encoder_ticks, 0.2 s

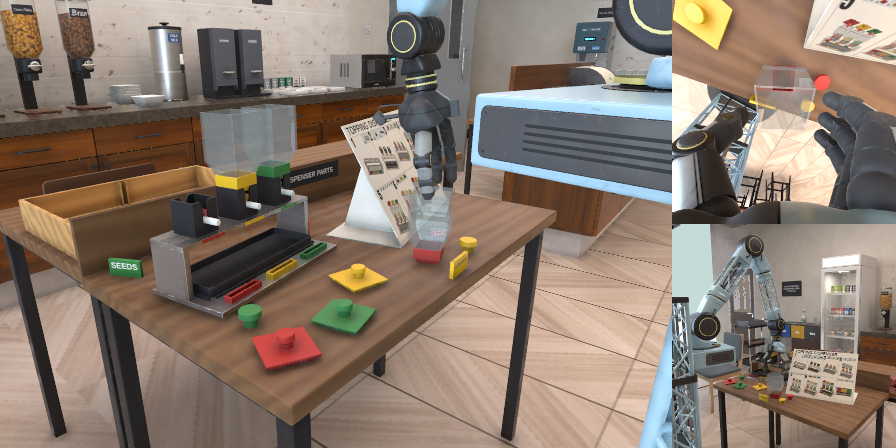R joints -3 31 -3 136 -12 22 67, 469 -33 173, -13 -11 -99, 56 -83 2, 95, tips 0 -60 176, 30 59 178, 0 58 178, -30 58 178. Torso joints 615. Base. Camera -181 686 409, 76 -56 -33, -59 -81 -1
2018,2396,2009,3590,1911,2295,2811,95,0,-60,176,30,59,178,0,58,178,-30,58,178,615,0,0,2048

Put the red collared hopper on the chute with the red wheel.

2010,2429,2002,3584,1910,2273,2817,90,0,-55,176,30,55,178,0,55,178,-30,55,178,615,0,0,2048
